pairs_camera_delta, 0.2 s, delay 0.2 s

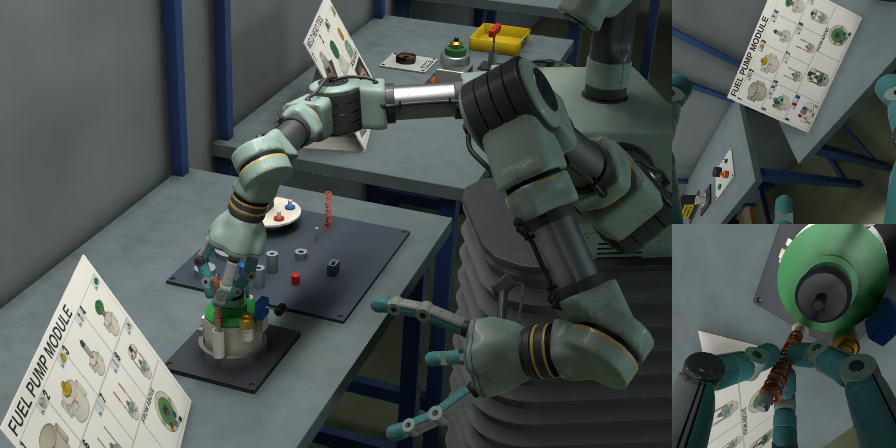R -189 114 1798, -32 86 38, 85 44 -28, 9, tips 0 -12 145, 11 6 146, -11 8 146. L 81 162 1291, -86 15 48, 49 2 87, 142, tips 0 82 147, 71 -41 147, -71 -41 147. Base. Camera 1062, 2 -89 -46

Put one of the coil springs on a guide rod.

R: position x=-1 y=+12 z=+6 rotation rx=+0.0 ry=+0.0 rz=+0.1 grip=-9 thumb thumb_x=-1 thumb_y=+8 thumb_z=-4 index index_x=-13 index_y=-3 index_z=-6 middle middle_x=+13 middle_y=-8 middle_z=-8 | L: position x=+0 y=+0 z=+0 | base forward=+0 left=+0 turn_left=+0.0
